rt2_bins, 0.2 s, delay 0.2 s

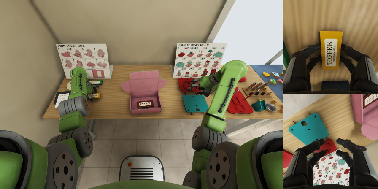R 522 -344 1067, 34 13 -93, 36 90 25, 30, tips 19 -23 147, 18 23 146, -18 23 147, -18 -23 147. L 605 406 866, 0 0 -100, -99 -11 0, 49, tips 19 33 147, 18 -32 147, -18 -32 147, -18 32 147. Base. Head 0 55. Camera 106 0 1603, 57 0 -82, 0 -100 0

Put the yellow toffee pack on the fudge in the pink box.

0 128 128 128 128 128 128 194 128 128 128 128 128 128 128 128 128 128 128 128 128 128 128 128 128 128 191 128 124 127 128 135 127 128 134 127 128 122 127 128 128 128 128 128
